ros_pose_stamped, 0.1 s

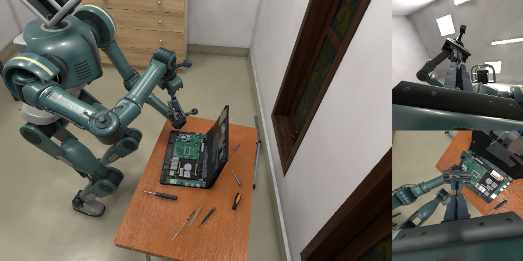R 445 17 395, 0 34 -94, 81 -55 -20, 3. L 449 47 333, -1 -35 94, -58 77 28, 9. Base. Camera 685 -828 1069, -11 70 -71, 98 20 5
right_pose: {position: {x: 0.4447, y: 0.0173, z: 0.3954}, orientation: {x: -0.877, y: -0.447, z: -0.078, w: 0.156}}
right_gripper: {position: 0.0034}
left_pose: {position: {x: 0.4493, y: 0.0472, z: 0.3332}, orientation: {x: 0.167, y: -0.058, z: 0.298, w: 0.938}}
left_gripper: {position: 0.0088}
base: {forward: 0.0000, left: 0.0000, turn_left: 0.000}

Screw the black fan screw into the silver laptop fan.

right_pose: {position: {x: 0.4441, y: 0.0182, z: 0.3934}, orientation: {x: -0.877, y: -0.447, z: -0.078, w: 0.156}}
right_gripper: {position: 0.0050}
left_pose: {position: {x: 0.4495, y: 0.0474, z: 0.3333}, orientation: {x: 0.171, y: -0.048, z: 0.249, w: 0.952}}
left_gripper: {position: 0.0000}
base: {forward: -0.0001, left: 0.0000, turn_left: 0.000}
